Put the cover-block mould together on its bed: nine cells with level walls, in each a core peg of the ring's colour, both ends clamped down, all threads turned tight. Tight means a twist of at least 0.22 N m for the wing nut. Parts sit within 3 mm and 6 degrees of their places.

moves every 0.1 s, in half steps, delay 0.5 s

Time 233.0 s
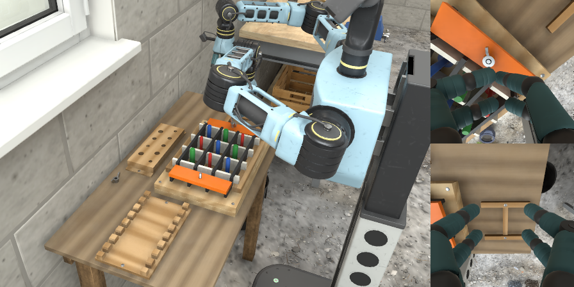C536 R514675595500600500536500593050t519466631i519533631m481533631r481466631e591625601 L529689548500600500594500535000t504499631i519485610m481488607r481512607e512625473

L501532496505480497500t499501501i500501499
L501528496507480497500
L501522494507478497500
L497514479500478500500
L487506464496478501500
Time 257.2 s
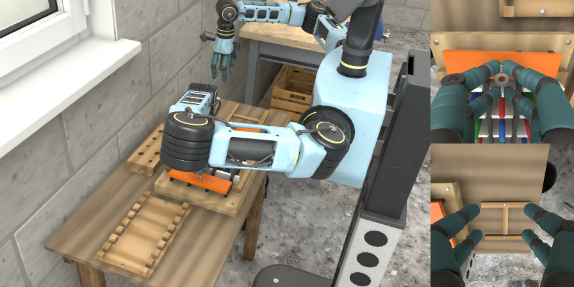C536 R514675595500600500536500593050t519466631i519533631m481533631r481466631e591625601 L499691483500600500407500537000t519506630i519492631m481493631r481508630e494617409

L502506498500540500500
L500506498500540500500
L500506498500542502500
L502506498502542502500
L502508498502542500500
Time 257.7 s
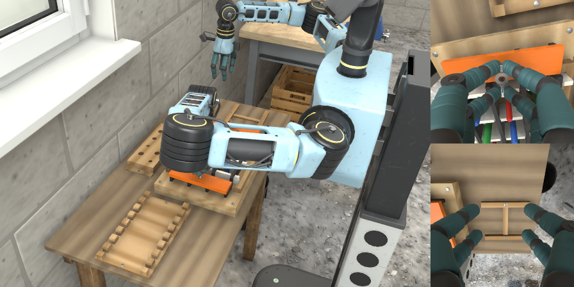C536 R514675595500600500536500593050t519466631i519533631m481533631r481466631e591625601 L498693483501600500418501557000t519506630i519492631m481493631r481508630e493618409

L502510498500540500500
L500510498500538500500
L500506498500526500500
Lt500487493m500521488
hold
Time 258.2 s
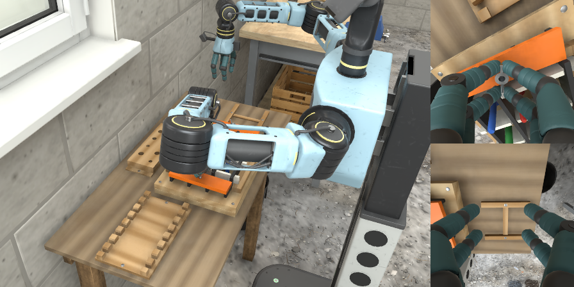C536 R514675595500600500536500593050t519466631i519533631m481533631r481466631e591625601 L498695483500600500439500579000t519506630i519492631m481493631r481508630e493619409

L502500498500502500500
hold
hold
L500502498500544500500e500496502
L500502498500590500500
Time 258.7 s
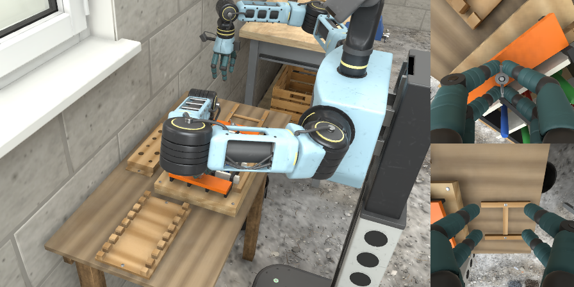C536 R515675595500600500536500593050t519466631i519533631m481533631r481466631e591625601 L498696483500600500453500588000t519506630i519492631m481493631r481508630e493620410

L500502498500622500500
L500502498500634500500
L500502498502638500500
L501502496502638498500e501504496
L501502496500638498500
L501502496500632500500
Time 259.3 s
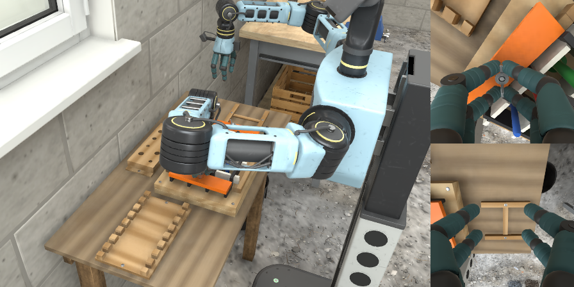C536 R515675595500600500536500593050t519466631i519533631m481533631r481466631e591625601 L498696483500600500491500600000t519506630i519492631m481493631r481508630e493620410

L500502498500594500500
L501502496500552500500
hold
hold
hold
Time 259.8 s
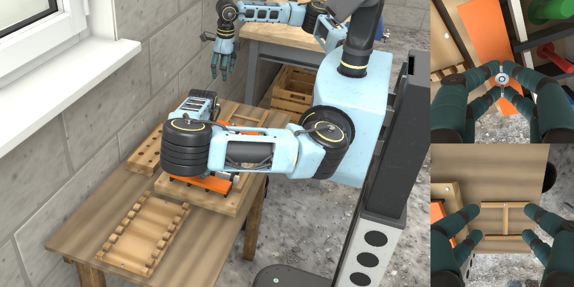C536 R515675595500600500536500593050t519466631i519533631m481533631r481466631e591625601 L499696483500600500578500563000t519506630i519492631m481493631r481508630e493621409

hold
Lt500494497i500511495m500511495r500489495
Lt500499500i500499500m500499500r500499500
Lt500502500i500498500m500498500r500502500
Lt500504500i500496500m500496500r500504500
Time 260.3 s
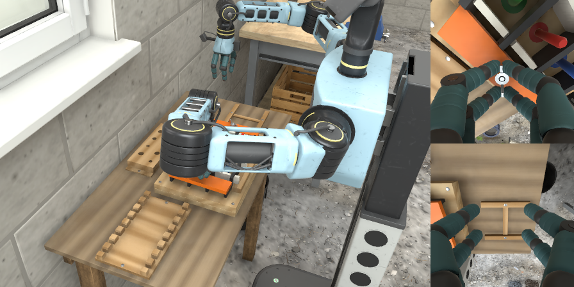C536 R515675595500600500536500593050t519466631i519533631m481533631r481466631e591625601 L499696483500600500590500543000t519507631i519490631m481492631r481509631e493621409

Lt500507500i500494500m500493500r500507500
Lt500508500i500494500m500493500r500507500
Lt500505500i500497500m500495500r500504500
Li500499500
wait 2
L500492498
L500480498
L496468497t500500501
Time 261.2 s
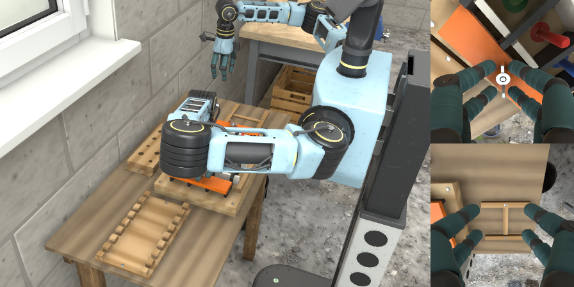C536 R514675595500600500536500593050t519466631i519533631m481533631r481466631e591625601 L498696483500600500590500544015t519515630i519484631m481485631r481516631e493621409

L489460494
L479464491
L475478490
L479490491
L487496494
hold
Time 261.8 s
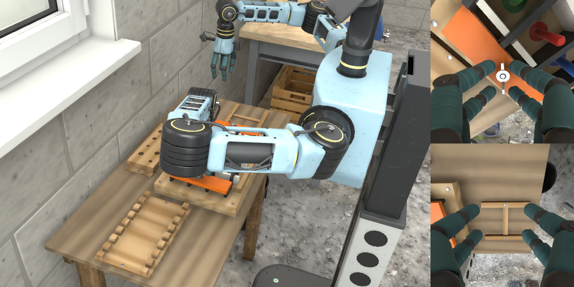C536 R514675595500600500536500593050t519466631i519533631m481533631r481466631e591625601 L498693483500600500590500544015t519515631i519484631m481484631r481516631e493619408

hold
hold
hold
Lt500493501i500502502m500502502r500499502
Lt500475499i500502506m500497506r500497506
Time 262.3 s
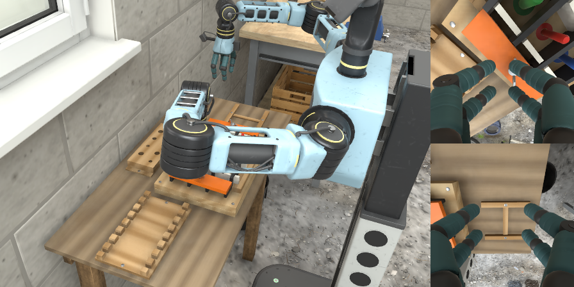C536 R514675595500600500536500593050t519466631i519533631m481533631r481466631e591625601 L494689482500600500590500544015t519515631i519484631m481484631r481516631e494619406

Lt500458492i500504508m500500508r500500509
Lt500457485i500501507m500505506r500496507
Lt500468484i500505503m500507504r500495503
Lt500479487i500510500
Lt500485489i500514499m500503500
Lt498492493i500517497m500502497r500498498
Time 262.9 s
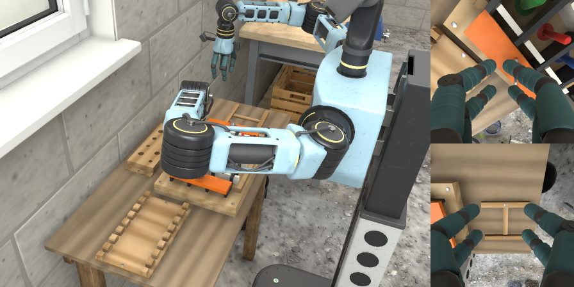C536 R514675595500600500536500593050t519466631i519533631m481533631r481466631e591625601 L494689482500600500590500544000t519496633i519484637m481483636r481515636e494619406

Lt492500497i500519490m500501490r500499491
Lt486513502i500516476m500502476r500498477
Lt485518501i500513471m500498469r500503472
Lt491514501i500507474m500495476r500505476
Lt495510501i500502481m500495486
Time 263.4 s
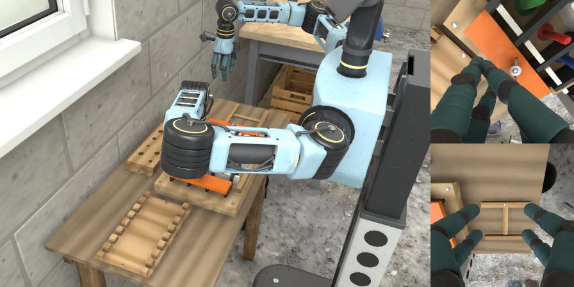C536 R514675595500600500536500593050t519466631i519533631m481533631r481466631e591625601 L494689482500600500590500544000t519481629i519471641m481490640r481510639e494619406

Lt497504500i500498493r500502493
Lt498502501i500499497m500498497r500503497
L500502498t499500500i500501496m500499497r500501497
L502510498500494500500t499499500e499496506
L502520500500488502500i500502497m500500498
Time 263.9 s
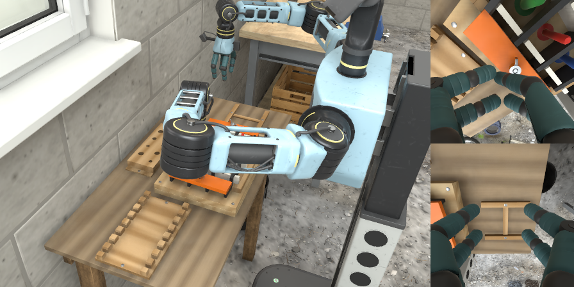C536 R514675595500600500536500593050t519466631i519533631m481533631r481466631e591625601 L494689482500600500590500544000t503499631i519485612m481489610r481511610e494619406

L502528500500482502500
L502532500502480502500t499499500i500501499r500500499
L502528498502478500500
L504522501500478500500
L505514517500478500500
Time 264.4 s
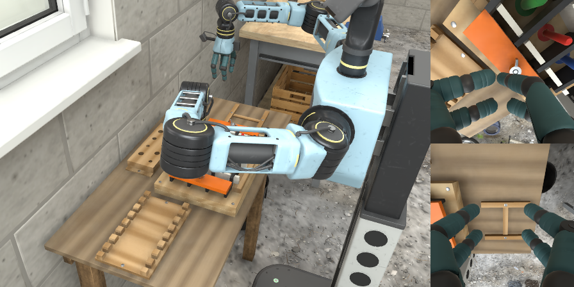C536 R514675595500600500536500593050t519466631i519533631m481533631r481466631e591625601 L494691482500600500589500546000t502501632i519486606m481487606r481513606e494618407

L511506534500478500500
L527502538502478500500
L542500529502480500500
L554500506500480500500t500502501
L555500484500480500500
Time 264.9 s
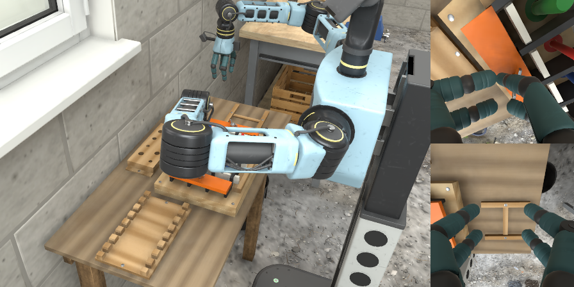C536 R514675595500600500536500593050t519466631i519533631m481533631r481466631e591625601 L494696483500600500581500559000t501500632i519487605m481487605r481513605e493620409

L544500464500478500500t500503501
L526500449500478500500t499503501
L501500443500478500500
L478500448500478498500
L459500463500478500500
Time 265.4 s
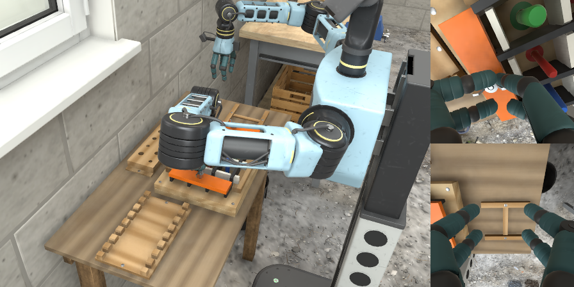C536 R514675595500600500536500593050t519466631i519533631m481533631r481466631e591625601 L502696487499600500571500571000t502498632i519487605m481487605r481513605e492620414

L448500484500480500500t499497499e505500483
L448500510500480500500e498494514
L455500532500480500500e491498531
L475500547500478500500t500495498e489498549
L494500554500478500500
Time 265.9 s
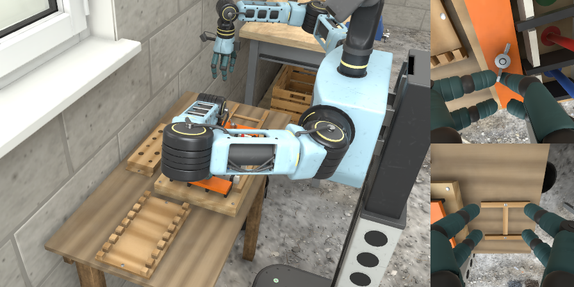C536 R515675595500600500536500593050t519466631i519533631m481533631r481466631e591625601 L502697478500600500558500581000t501503634i519487605m481487605r481513605e494621404

L521500548500478502500
L543500537500478502500t500501500
L556500515502478502500
L558500493502480500500t500503500
L548498467502480500500t499504501
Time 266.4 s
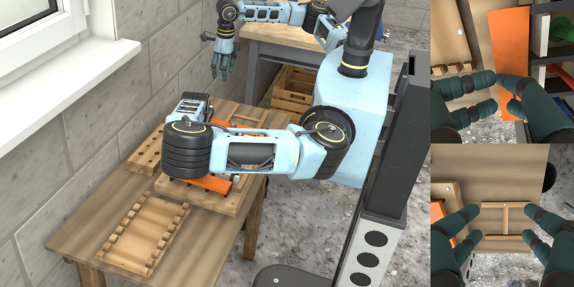C536 R514675595500600500536500593050t519466631i519533631m481533631r481466631e591625601 L494697484500600500545500589000t501497631i519487605m481487605r481513605e493620410

L530500450500478498500t499504501
L504500444500478498500t499501500
L484500447500478498500t499500500
L464500460500480500500
L453500477498480500500
